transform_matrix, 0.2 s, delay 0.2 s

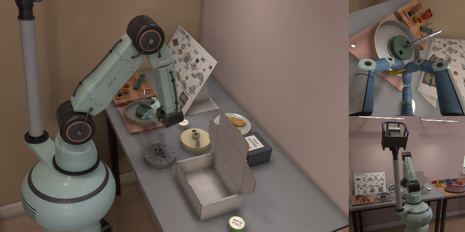R 377 82 98, 29 82 -49, 93 -12 36, 5, tips 0 -13 132, 5 3 131, -12 7 132. Base. Camera -474 -962 1082, 55 58 -60, 74 -67 3
matrix: -0.235 0.927 0.291 0.377 0.560 -0.116 0.821 0.082 0.795 0.356 -0.492 0.098; gripper: 0.005; thumb: 0.000 -0.013 0.132; index: 0.005 0.003 0.131; middle: -0.012 0.007 0.132
base: 0.000 0.000 0.000

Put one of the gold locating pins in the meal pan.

matrix: -0.385 0.864 0.325 0.379 0.388 -0.168 0.906 0.104 0.837 0.475 -0.271 0.102; gripper: 0.000; thumb: 0.000 -0.010 0.130; index: 0.004 0.002 0.130; middle: -0.008 0.003 0.129
